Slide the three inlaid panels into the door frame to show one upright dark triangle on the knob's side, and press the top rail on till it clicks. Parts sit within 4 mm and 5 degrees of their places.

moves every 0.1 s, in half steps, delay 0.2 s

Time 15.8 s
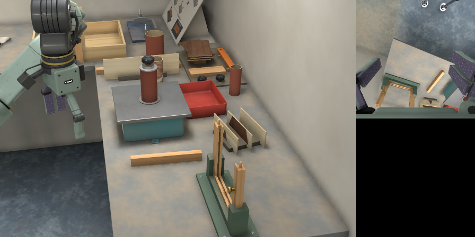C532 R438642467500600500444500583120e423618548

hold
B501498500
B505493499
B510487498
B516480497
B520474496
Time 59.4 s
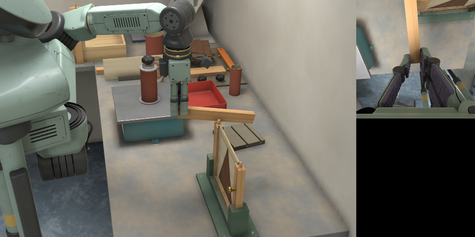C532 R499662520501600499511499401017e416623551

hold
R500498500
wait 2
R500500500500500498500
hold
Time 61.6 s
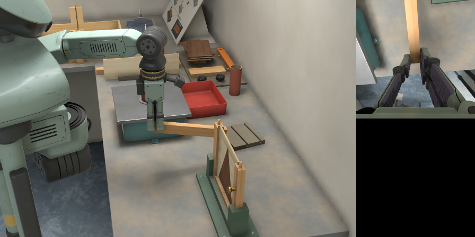C532 R482685537501600500510500400017e394640552

R496568501
R498562500
R498552500
R500546500
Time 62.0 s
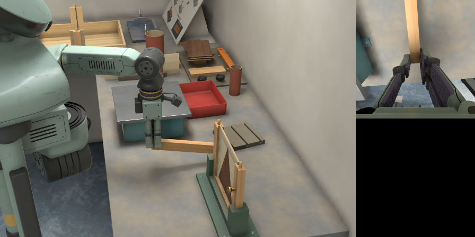C532 R480702538501600499510499400017e391647552

R500542500
R500538498
R498538498
R500536500
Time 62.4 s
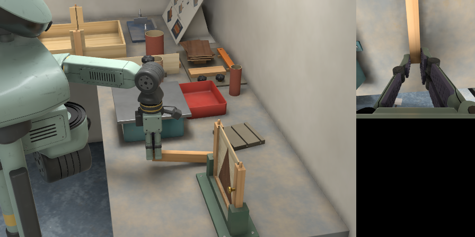C532 R480711538501600500510500400017e390652553

R500532500
R500520500
R500508500
hold
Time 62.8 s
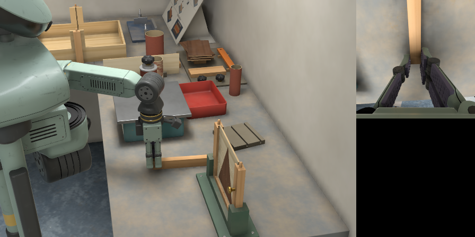C532 R480719538502600500510500400017e390656554

hold
R500500500500500500500
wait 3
R500500500500500500528
hold
hold
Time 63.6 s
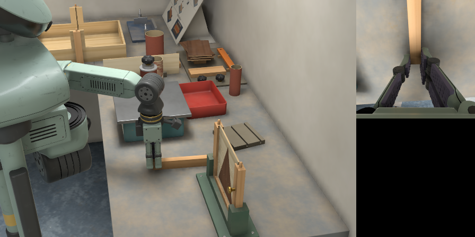C532 R480719538502600500510500400017e390656554

hold
hold
hold
R500492500
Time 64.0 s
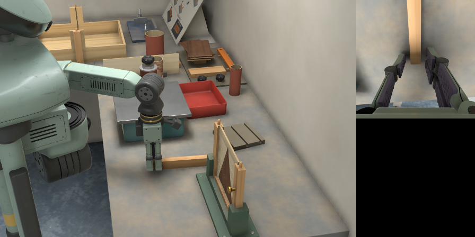C532 R480719538502600500510500400038e390656554

R500464500
R510438501498500502500
R544438504
R580454509500500500500
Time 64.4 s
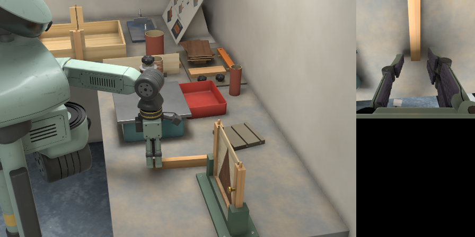C532 R480716538502600500510500400045e390654553

R599472512
R600490510
R578506507
R550516505
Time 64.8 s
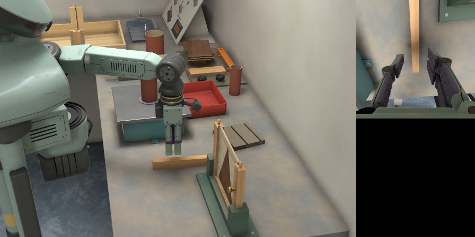C532 R497705540501600499510499400045e405648558

R524512503
hold
hold
hold
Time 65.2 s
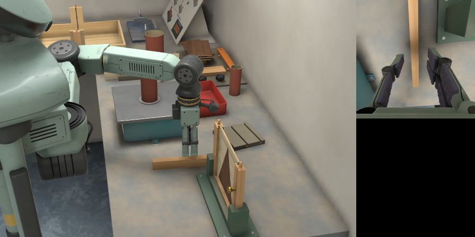C532 R506707541501600499510499400045e417647561

R500502500
hold
R500504502
hold
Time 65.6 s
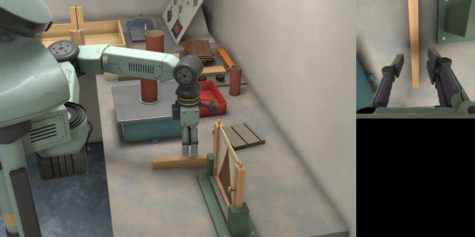C532 R506707541501600499510499400045e417648561

hold
R500502500500498500491
R500518500
R500536500500498502500
R500542500
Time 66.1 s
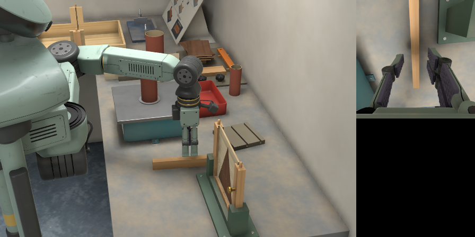C532 R506708541501600499510499401045e417648561

R500540500
R500534498
R500530498
R500516500
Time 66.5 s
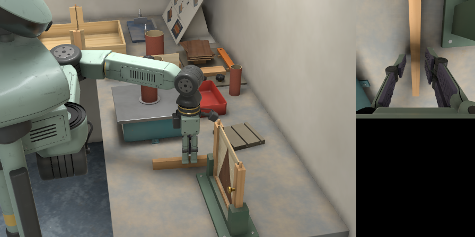C532 R506715541500600499511499401036e418651562

R500506500
hold
R500500500500500500464
hold
hold
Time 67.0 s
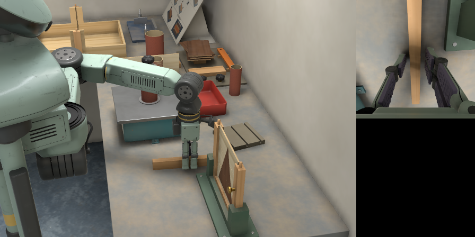C532 R506720541500600499511499401036e418653562

hold
hold
hold
hold
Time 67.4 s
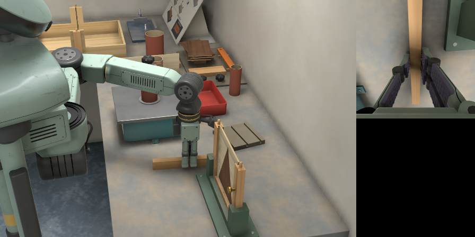C532 R506720541500600499511499401018e418653562

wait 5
R500498500
hold
hold
hold
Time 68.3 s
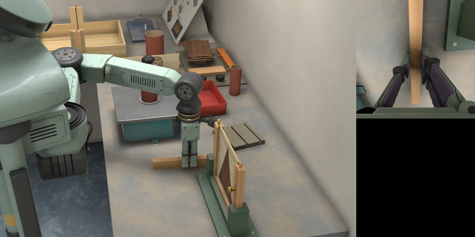C532 R506720541500600499511499401017e418653562

R500468500502498500500
R500436500502496500500
R500414498
R503404496
R503400496e505460491
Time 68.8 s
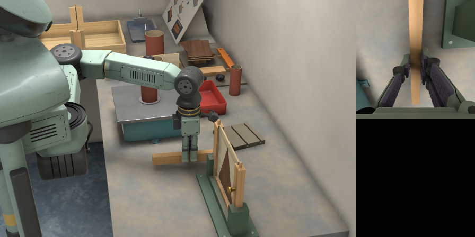C532 R506713541500600500513500401017e418649562

R503398492
R506396489500502500500
R508398487500510500500
R510400483500530502500
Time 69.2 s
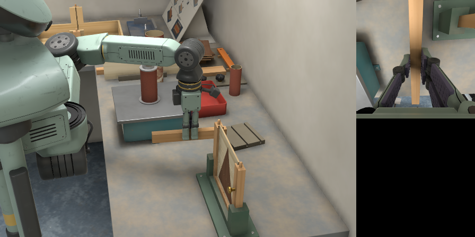C532 R507692540501600500513500401017e418640559

R513404478500550502500
R518408468500562500500
R522412459500570500500
R528424445500572502500
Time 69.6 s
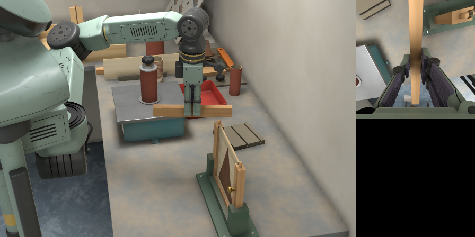C532 R508672537500600500497500400017e424632557

R537436434500572500500
R543458423500570500500
R546476413500572500500
R548492412500570500500
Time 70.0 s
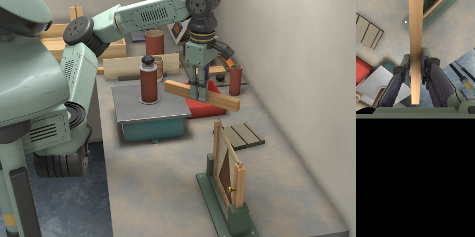C532 R515653525500600500443500418017e437628555

R548504412500568500500
R543526419500560500500
R536544432498548498500
R522554457498528498500
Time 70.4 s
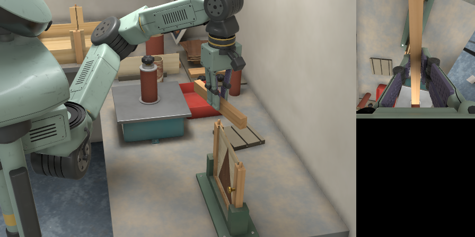C532 R525650506500600500409500458017e457627551

R509550481498510500500
R503528494
hold
R500500500
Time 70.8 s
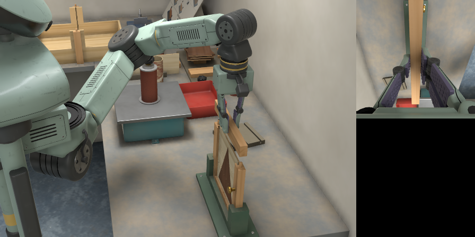C532 R530660496500600500402500481017e466633550

hold
R500502502
R500512500e494498501
R498522498e490496503
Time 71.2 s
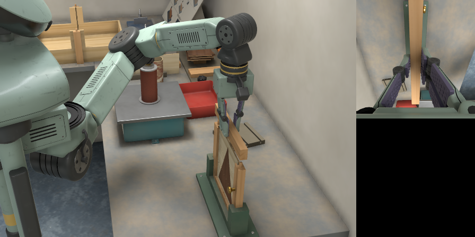C532 R531661496500600499402500480017e466634550

R498522498e486490502
R500518500e488488500
R500516500
R500518500
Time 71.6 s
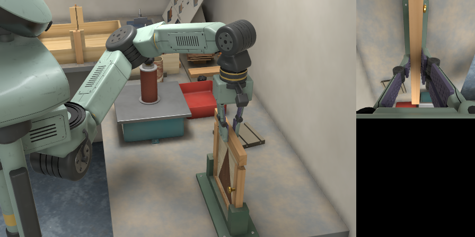C532 R530666496500600500402500480017e464633550

R500516500
R500516500
R500520500
R502526500500500500500
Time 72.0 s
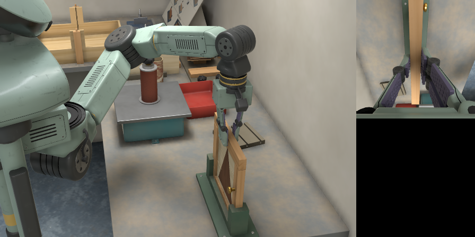C532 R530668496500600500402500480017e463633551

R502526500
hold
R502516498
R502508498
R500500498
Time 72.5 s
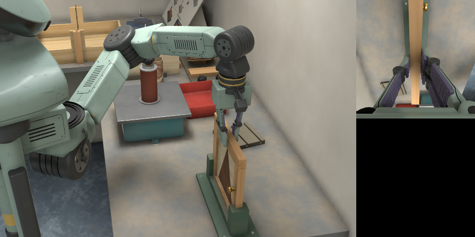C532 R530669496501600500402501480017e463633551

R500494498
hold
hold
R500496500
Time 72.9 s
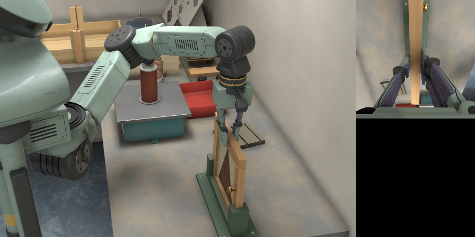C532 R530669496500600500402500480017e463633551

hold
hold
R500502500
R500506500500500500515
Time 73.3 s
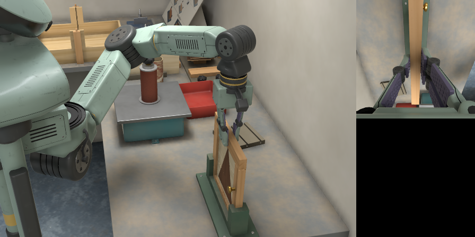C532 R531668496500600500402500480017e463633551

hold
hold
hold
hold
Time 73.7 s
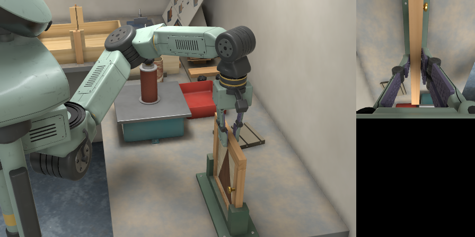C532 R531669496500600500402500480023e463633551

hold
R500496500500500500537
R500472500
R494448499
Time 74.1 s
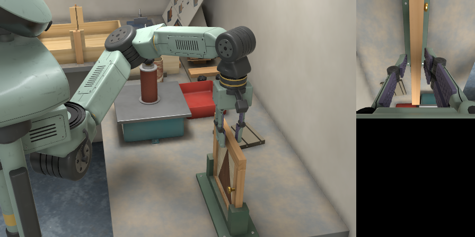C532 R531669496500600500402500480032e463633551

R467440502
R437448503
R417466505
R409480504
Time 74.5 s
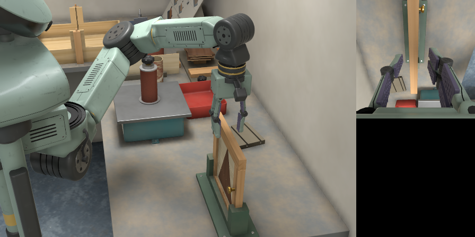C532 R528660496500600500402500480053e462629550

R407486503
R411488504
R427492504
R447496503
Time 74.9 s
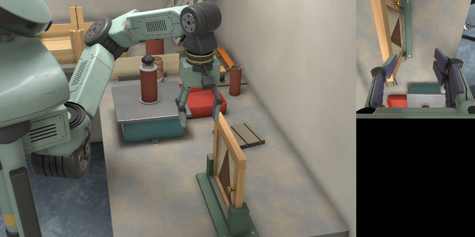C532 R509654497501600500402501480069e448628554

R473498502
R492500501
hold
hold
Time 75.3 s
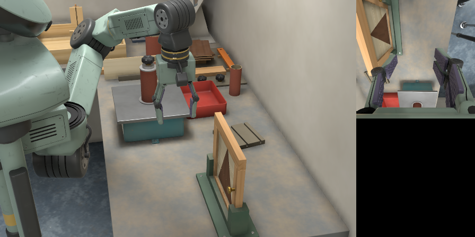C532 R497653497501600500402501480069e439630556

hold
hold
hold
hold
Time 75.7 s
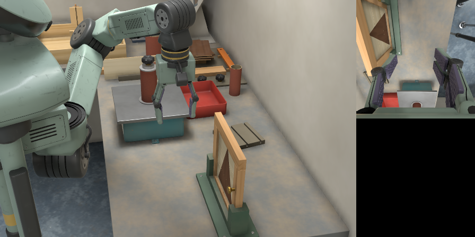C532 R497653497500600500402500480069e439630556

hold
hold
hold
hold
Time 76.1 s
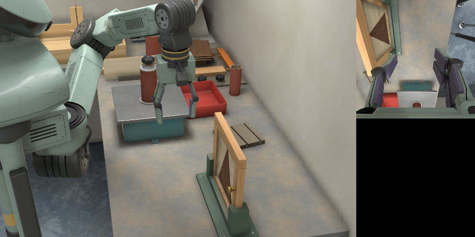C532 R497653497500600500402500480069e439630556

hold
hold
hold
hold
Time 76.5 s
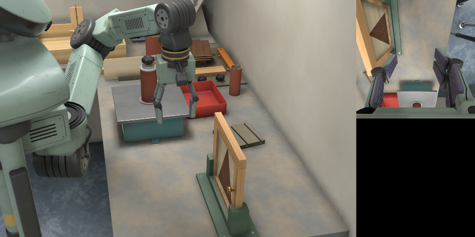C532 R497653497500600500402500480069e439630556

done
